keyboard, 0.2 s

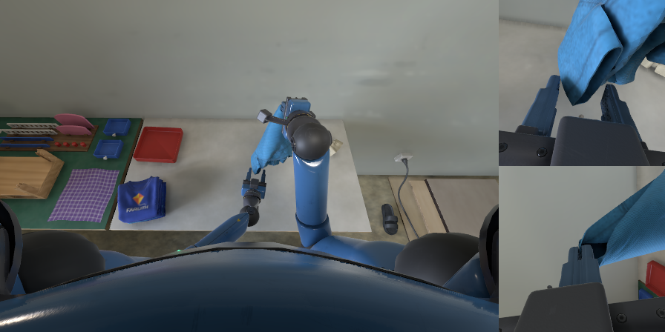R 109 448 433, -6 47 88, -6 88 -48, 2. L 34 813 396, 15 31 94, 99 0 -16, 50. Base. Camera 964, 0 88 47, 100 0 0

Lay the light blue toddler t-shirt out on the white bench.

L> x4
